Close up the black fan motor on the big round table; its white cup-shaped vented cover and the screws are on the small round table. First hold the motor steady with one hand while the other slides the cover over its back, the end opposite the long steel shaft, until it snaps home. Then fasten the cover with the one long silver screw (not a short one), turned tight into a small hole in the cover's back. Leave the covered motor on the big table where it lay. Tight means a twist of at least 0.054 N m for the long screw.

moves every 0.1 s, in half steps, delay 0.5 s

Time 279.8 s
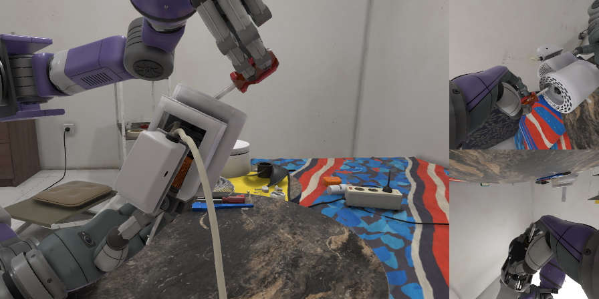C513 R487536336572431502522526594075t522504624i521595626m504595625r487593622e374566330 L509498339556581517498481598018t516470624i524436625m506437624r490457555e466491414

L485492509492486473500
L477490512489482463500
L473492512486478457500
L473494510488478455500t502476491m500510496
L475496508489482461500e503544490
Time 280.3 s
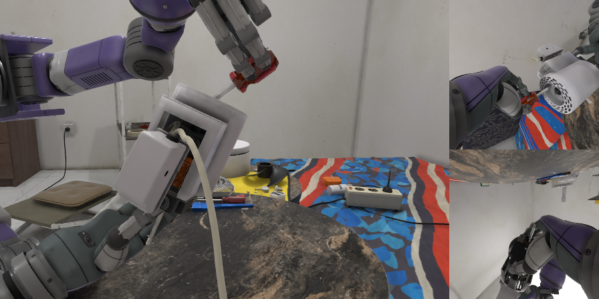C513 R487536336572431502522526594075t522504624i521595626m504595625r487593622e374566330 L509498339557581517498481598018t516470624i524436625m506437624r490457555e466491414

L480498506492486473500e500556478
L490502505497492486500e499536482
L494500502500496494500
hold
hold
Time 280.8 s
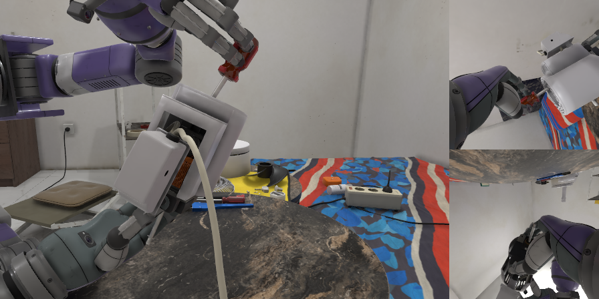C513 R487536336572431502522526594075t522504624i521595626m504595625r487593622e374566330 L504495342580555522475498597018t515470624i524436625m506437625r490457555e468495421

hold
L500502500
hold
L498502500
L498502500
